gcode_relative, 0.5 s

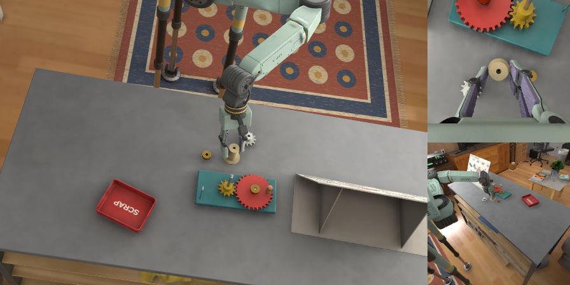R 658 231 52, 31 18 -93, 47 -88 -1, 42. Base. Camera 1463 173 1461, -50 0 -87, -23 96 13

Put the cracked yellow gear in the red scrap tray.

G91 G1 X7.7 Y1.0 Z49.6 A0.0 B-0.1 C-0.2 S45.0
